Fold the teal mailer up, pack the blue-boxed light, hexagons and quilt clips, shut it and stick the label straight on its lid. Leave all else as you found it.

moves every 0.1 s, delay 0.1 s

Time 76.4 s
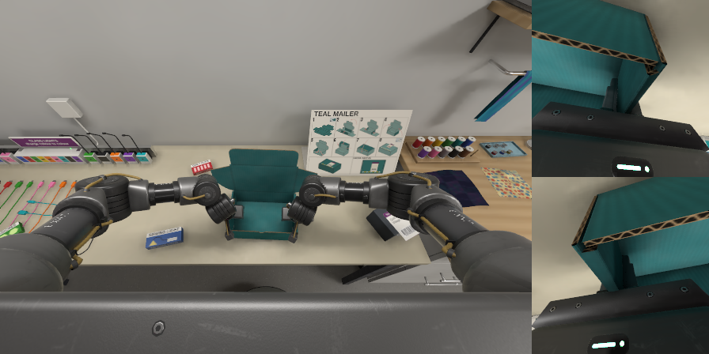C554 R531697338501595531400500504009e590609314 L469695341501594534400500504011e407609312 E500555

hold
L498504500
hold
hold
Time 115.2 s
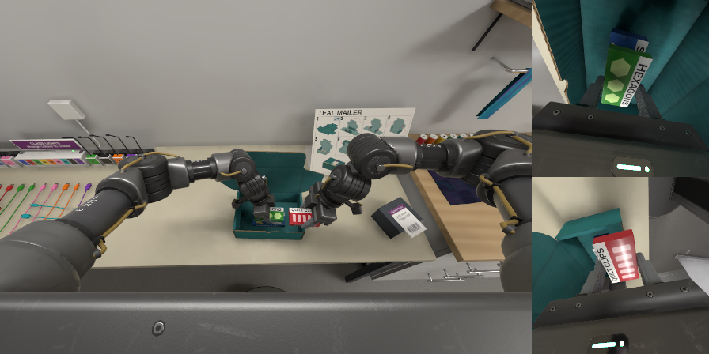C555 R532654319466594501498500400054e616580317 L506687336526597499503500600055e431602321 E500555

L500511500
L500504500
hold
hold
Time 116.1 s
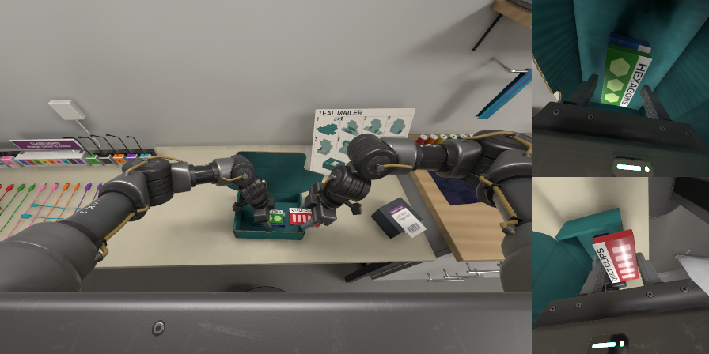C555 R532654319466594501498500400054e616580317 L506691336526597500503500600076e432604320 E500555

L500480500
L500468500500500498500
R499500500 L500462500500500495500
R496501502 L497460499500500492500
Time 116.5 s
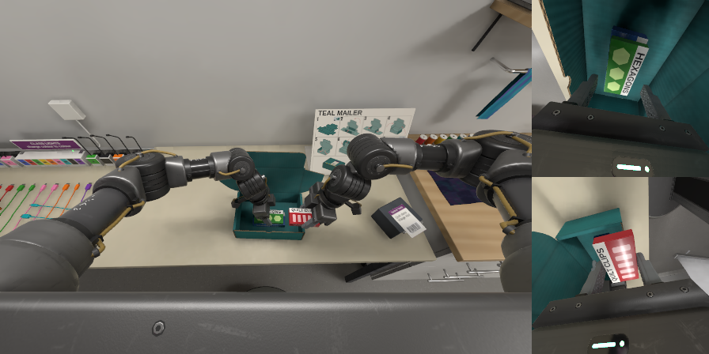C555 R532654319466594501498500400054e616580317 L506682336528596500503499600076e430601322 E500555

R491503505 L491462499499500490497
R483506510 L480466498499500491500
R476510514500500501500 L469472498499501492500
R469513518 L460476497500501493495e446488488
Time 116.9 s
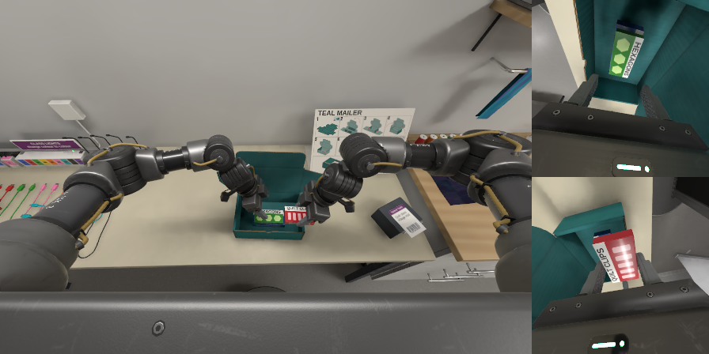C555 R527656322466594501498500400054e612581319 L500667335539592499503499600073e417596323 E500555

R465514520500501501500 L454479496500500493494e443488483
R463514522500501502500 L452481495499500493500e443488478
R465515521 L452481495499500493497
R470517518 L453481496499500493500
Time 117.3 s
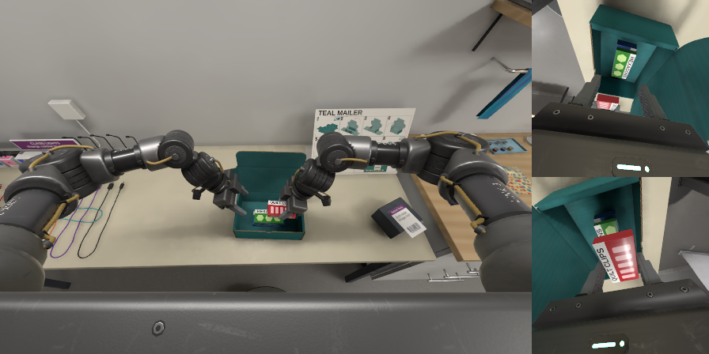C555 R513662330464593500497499400054e600586323 L482658334548588499503499600064e394591316 E500555

R478520513 L454481496499500493496
R487527509501500496500 L453481495499500493500
R494533505501500491500 L454480496500500493497
R498535502500500491500 L453480497500500493500
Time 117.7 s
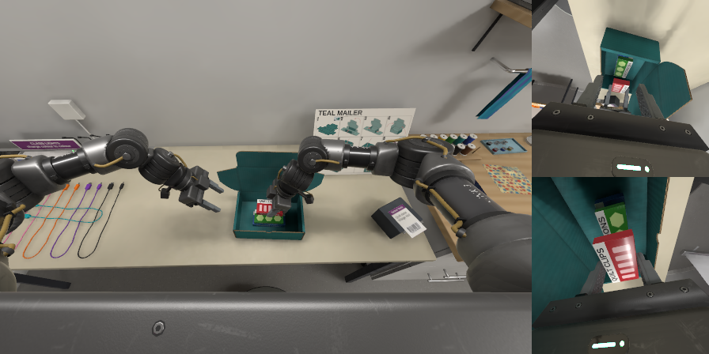C555 R505672336467594500497500400054e588591325 L462650332557582499503500600057e373585303 E500555

R500532501500500494500 L453480500500501493497
R501529500 L462480512499501493500
R501523500501500499521e495509496 L476480526499500493497
R502514500 L498485538499500494500
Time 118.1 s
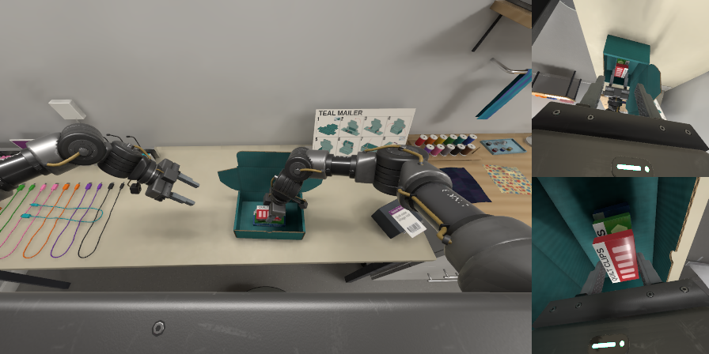C554 R505684336474597500497500400054e580596324 L447643333564577498504500600054e361578290 E500555

L516493543500500494496
L526498542500500494500e526504532
L526499537500500495497
L522498530500500496500
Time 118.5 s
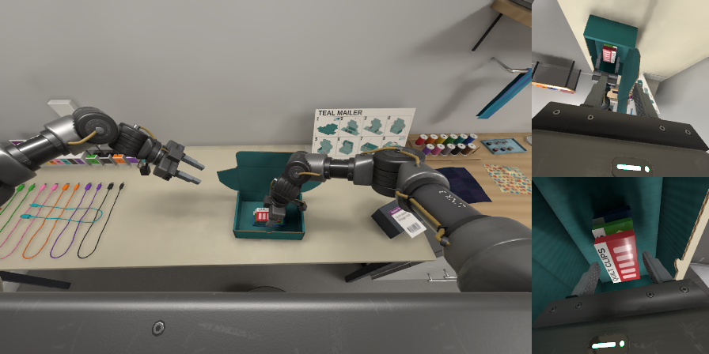C555 R505687336474597501497500400075e578597323 L450638351571570497504500600044e367578299 E500555

L517499522500499496500
L510500512
hold
R500500500
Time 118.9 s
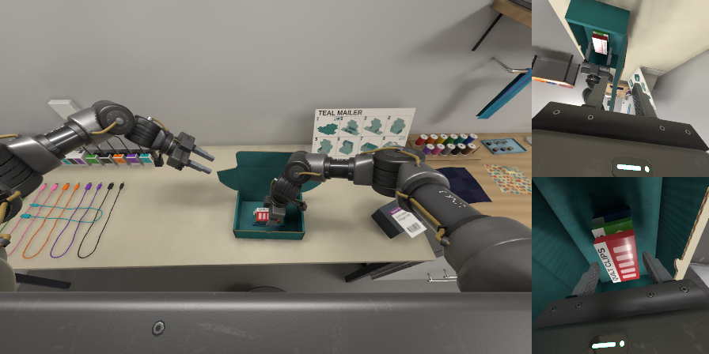C555 R505687336474597501497500400075e578597323 L456638359574567498503500600044e375579307 E500555

hold
hold
hold
R500492500 L511492500500500493500
R500483500500500501500 L521484499500500486497
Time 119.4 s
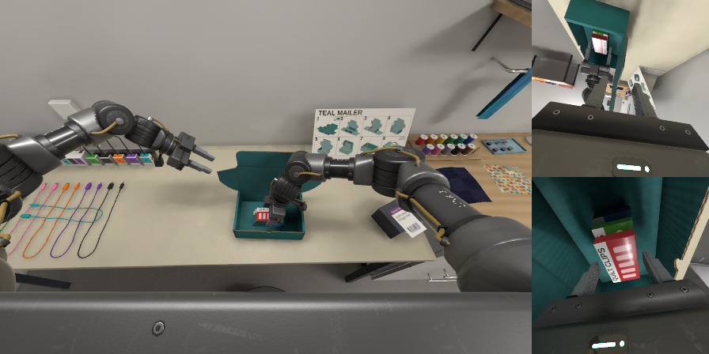C555 R505687336474597501497500400075e579597323 L457638359574567498503500600044e375579307 E500555

R499474500500500502500 L527480498499501483500
R500470499500500504500 L527479499499501482500
R502467499500500508500 L525480500500500483500
R506467499500500510497 L521484499500499486500
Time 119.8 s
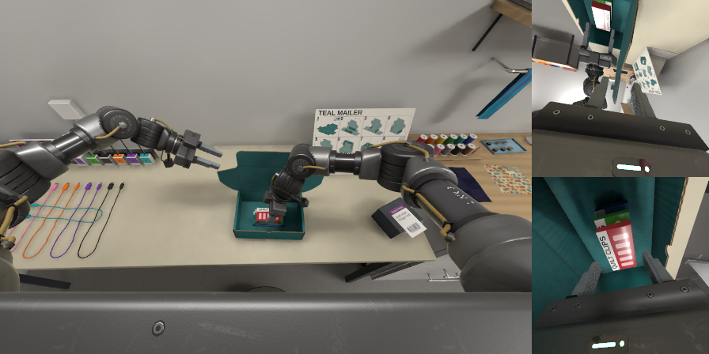C555 R505678336472596501497500400075e582593325 L466631359587549497504500600041e376584306 E500555

R514471498500500509500 L513490499500500492500
R522476496500500507500 L505496499500500497500
R534480494499500507497e547489487
R543481493500500507494e556487480
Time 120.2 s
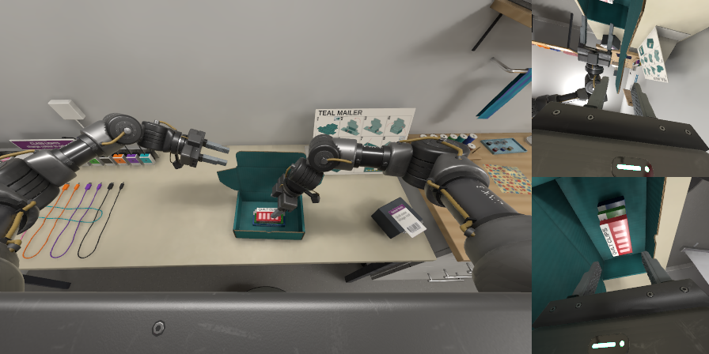C555 R510666335460592501497500400072e596590323 L472626359593538497503500600041e377588305 E500555

R550480493500500507500
R550480492500500507497
R550480492500500507500
R549480492500500507497
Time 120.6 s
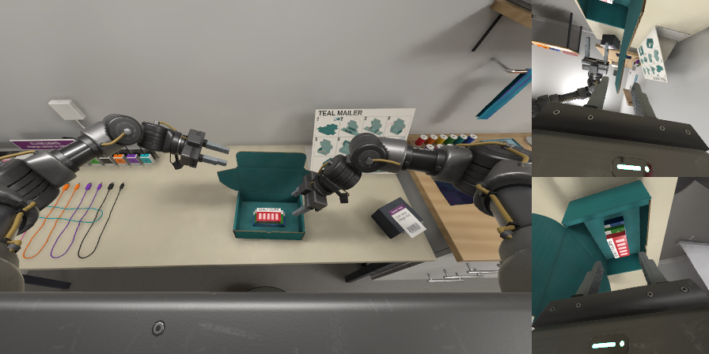C555 R529658332451587502497500400063e620584313 L472627359593538497503500600041e377589304 E500555

R548480493500500507500
R549480493500500507497
R549480493500500507500 L500500500
R549479496500500508497
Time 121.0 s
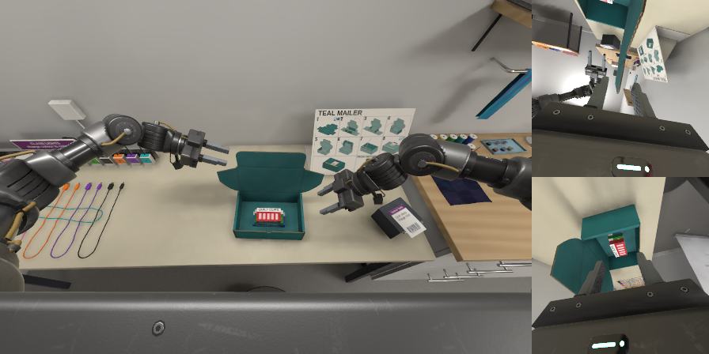C555 R549649329443582502497500400057e640578296 L472627359593538497503500600041e377589304 E500555

R541479509500499508500
R529480524500499507497
R507485539500500507500e494495513
R486493546500500507496e483501528
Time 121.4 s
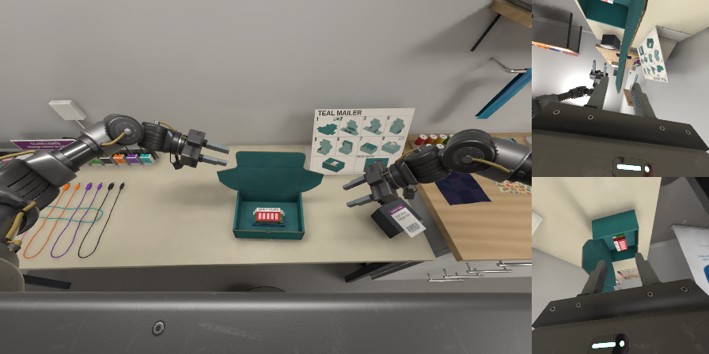C554 R566640333434575502497500400051e649571285 L472626359593538497503500600041e377589305 E500555

R477498544500500506500
R477498538500500505500
R481498530500501504500
R485499523500501503500
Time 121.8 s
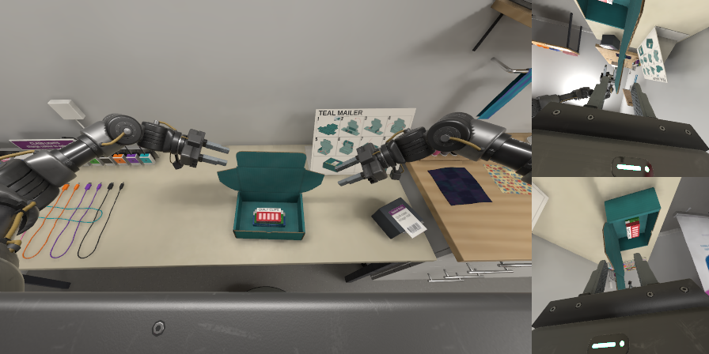C555 R560638349428569502497500400047e642573295 L472627359593538497503500600041e377588304 E500555

R492500513
R497500505501500501497
hold
hold
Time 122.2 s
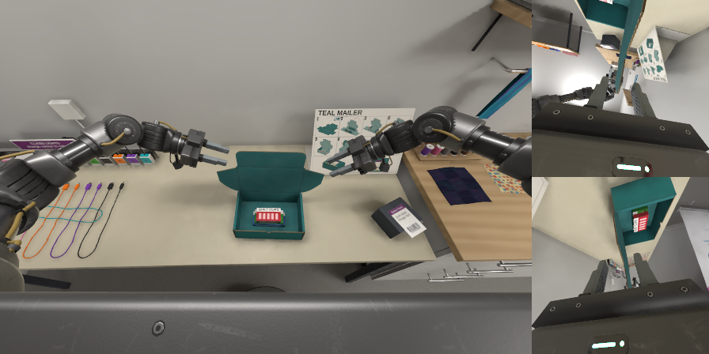C555 R556638356426567502497500400046e637574301 L472626359593538497503500600041e377588304 E500555

hold
hold
hold
R488510501498500500493 L513505500498500500493
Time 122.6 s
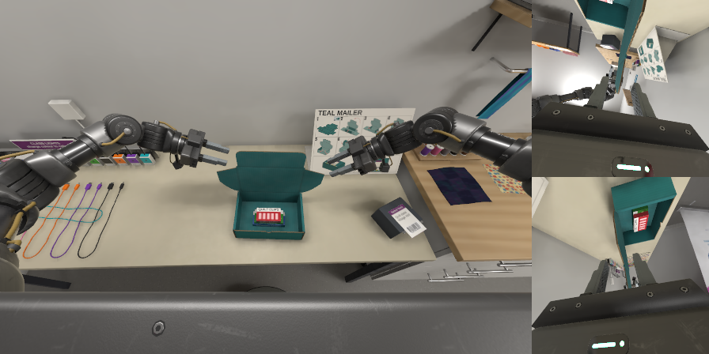C555 R556638356426567502497500400044e637574301 L472626359593538497503500600041e377588305 E500555

R477520501497500500484 L526510500497500500485
R474524501 L530512500
R479520501499500500488 L524510501499499500485
R483516500 L519508499
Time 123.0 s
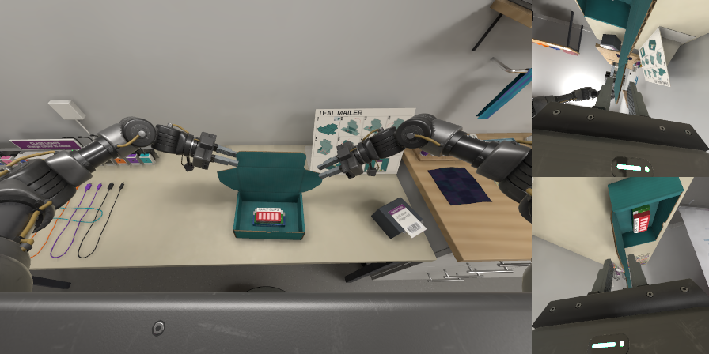C555 R549644357425567500497497400028e632579305 L480630359593538496503503600026e382592307 E500555

R486512499500500500497 L515506498500500500497
R492506499 L508503498
R497502500500500500487 L503501500501500500487
hold
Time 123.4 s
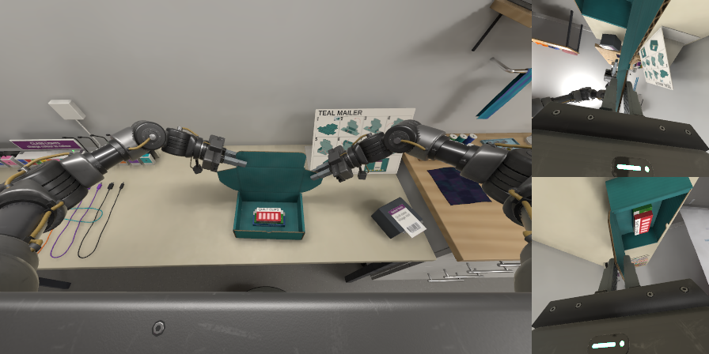C555 R543650357425567500497497400006e628582307 L486632359593537496503503600006e386594309 E500555

L500500500500500500500
hold
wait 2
L500500499501500500500
L500500497510500500500
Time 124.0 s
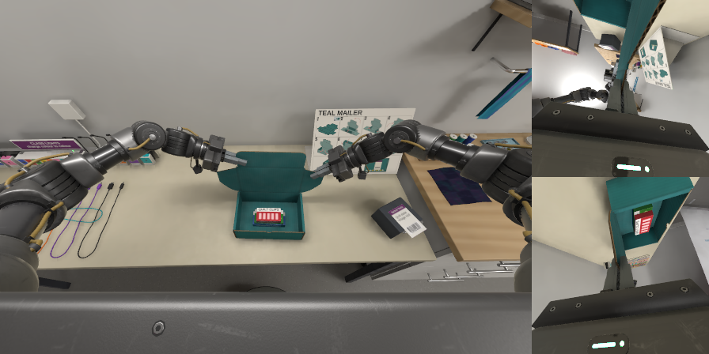C555 R543650357425567500497497400002e628582307 L486632359593537496503502600002e386594309 E500555

L500500495519500499500
R500500499 L500501494524500499500
L500501494525501499500
L500502495525501499500
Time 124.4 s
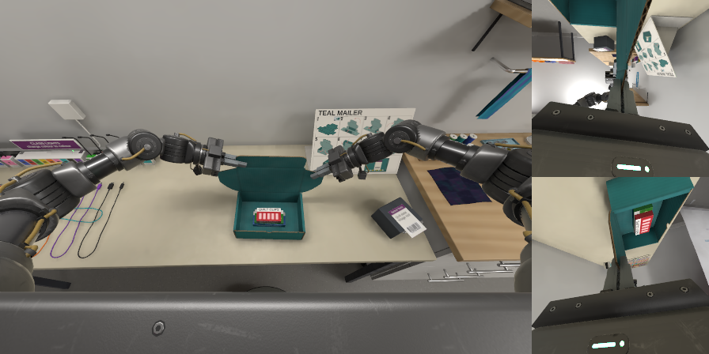C555 R543649357425567500497498400002e628582307 L486632357593537505502481598002e382597304 E500555

L500502495526500499500e488506484
L499503495526500499500
L499503495525500499500
L500504495526501499500
